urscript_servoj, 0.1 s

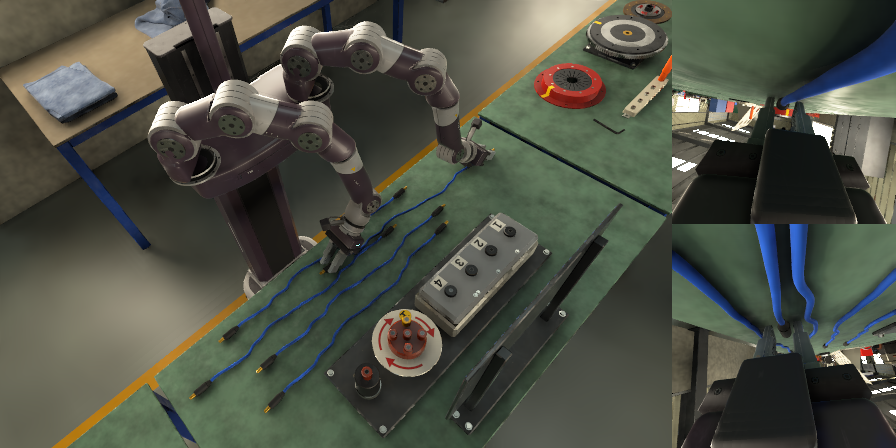R joints -44 70 28 65 -32 54 -12, 345 -46 18, -5 -65 -76, 100 -10 1, 27. L joints 34 82 17 70 -124 48 -10, 409 596 19, 10 82 -57, -99 11 -2, 27. Torso joints 868. Base. Camera 875 -389 1066, -48 35 -81, 68 72 -9
servoj([-0.7689, 1.2208, 0.4933, 1.1421, -0.5615, 0.9360, -0.2119]) # right
rq_move(181) # right
servoj([0.6011, 1.4251, 0.2999, 1.2200, -2.1688, 0.8464, -0.1748]) # left
rq_move(181) # left
set_torso([0.868])
set_base([0.000, 0.000, 0.0000])

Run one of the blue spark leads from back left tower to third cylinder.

servoj([-0.7678, 1.2247, 0.4918, 1.1388, -0.5613, 0.9379, -0.2138]) # right
rq_move(255) # right
servoj([0.6000, 1.4303, 0.2980, 1.2152, -2.1655, 0.8447, -0.1781]) # left
rq_move(254) # left
set_base([0.000, 0.000, 0.0005])
